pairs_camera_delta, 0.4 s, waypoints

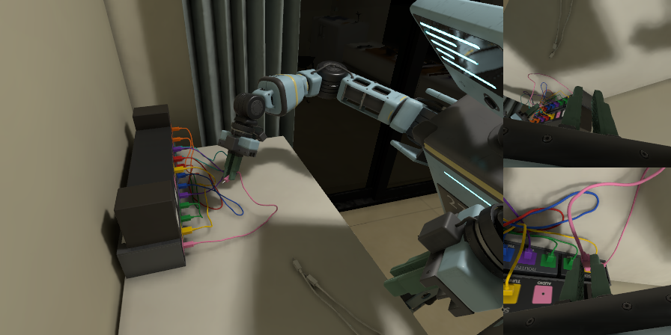R -65 22 881, -28 95 16, 80 32 -51, 11. L 191 145 386, -37 54 76, -63 45 -63, 14. Base. Camera 1433, -2 -83 -56

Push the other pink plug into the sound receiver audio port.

R: position x=-51 y=-6 z=+2 rotation rx=+0.7 ry=+21.9 rz=+15.3 grip=-11 | L: position x=+0 y=+1 z=+0 rotation rx=+0.0 ry=+0.1 rz=-0.1 | base forward=+0 left=+0 turn_left=+0.0
